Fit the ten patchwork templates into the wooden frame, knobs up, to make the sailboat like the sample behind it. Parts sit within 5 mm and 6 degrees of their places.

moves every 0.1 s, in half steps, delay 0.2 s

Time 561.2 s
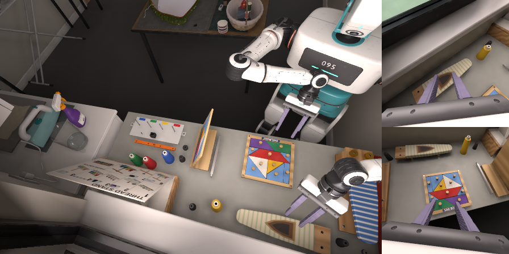C561 R577719351470586458419500559060e525649392 L563706260460582459429500570042e665641293

hold
hold
hold
hold
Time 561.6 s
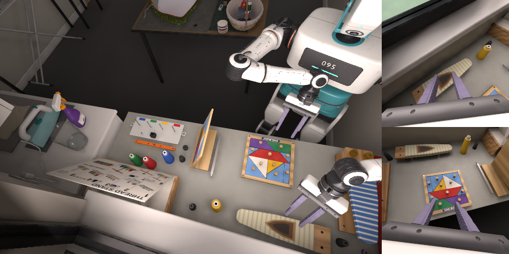C561 R577719351470586458419500559060e525649392 L563706260460582459429500570042e665641293

hold
hold
hold
hold
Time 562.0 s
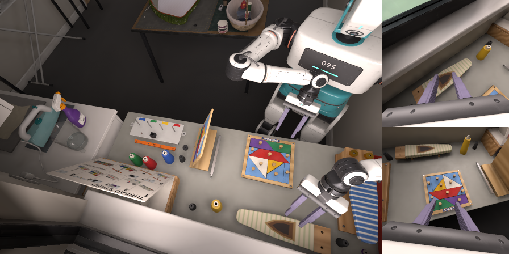C561 R577719351470586458419500559060e525649392 L563706260460582459429500570042e665641293

done
